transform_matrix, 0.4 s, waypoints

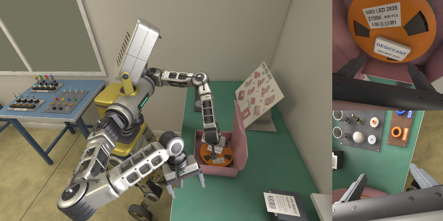R 411 -304 238, 27 -13 -95, -81 -57 -15, 100. L 470 63 72, 11 51 -85, -99 6 -9, 100. Base. Camera 492 -593 858, -31 70 -64, 93 35 -8
right matrix: 0.518 -0.810 0.273 0.411 -0.814 -0.565 -0.131 -0.304 0.261 -0.154 -0.953 0.238; gripper: 0.100
left matrix: -0.004 -0.994 0.107 0.470 -0.858 0.059 0.510 0.063 -0.513 -0.090 -0.854 0.072; gripper: 0.100
base: 0.000 0.000 0.000

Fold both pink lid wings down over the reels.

right matrix: 0.191 -0.928 0.319 0.512 -0.980 -0.201 0.001 -0.255 0.063 -0.313 -0.948 0.232
left matrix: 0.327 -0.926 0.188 0.457 -0.913 -0.258 0.316 0.133 -0.245 -0.275 -0.930 0.126
